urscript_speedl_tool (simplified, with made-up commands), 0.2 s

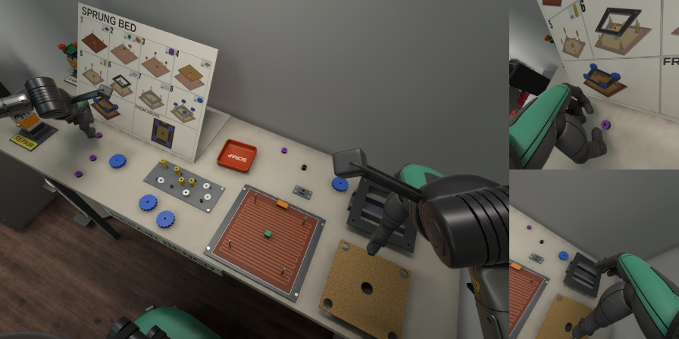R 212 363 168, 0 100 0, 52 0 85, 96, tips 15 -12 123, 21 106 124, 4 106 125, -13 107 122, -28 104 102. L -424 570 509, -2 100 -1, 40 0 -92, 14, tips 17 -26 106, 17 -68 108, 6 -44 74, -10 -40 66, -21 -39 60. Base. Camera 603, 3 83 56, 100 -4 0

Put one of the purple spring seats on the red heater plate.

right: speedl(in_tool([0.000, 0.000, 0.000, 0.00, 0.00, 0.00]), a=5)
right: rq_move(0)
right: set_thumb([0.000, 0.000, 0.000])
right: set_index([0.000, 0.000, 0.000])
right: set_middle([0.000, 0.000, 0.000])
right: set_ring([0.000, 0.000, 0.000])
right: set_little([0.000, 0.000, 0.000])
left: speedl(in_tool([0.002, -0.001, 0.046, 0.03, 0.06, 0.00]), a=5)
left: rq_move(216)
left: set_thumb([0.000, 0.000, 0.000])
left: set_index([0.000, 0.000, 0.000])
left: set_middle([0.000, 0.000, 0.000])
left: set_ring([0.000, 0.000, 0.000])
left: set_little([0.000, 0.000, 0.000])
set_base([0.000, 0.000, 0.00])
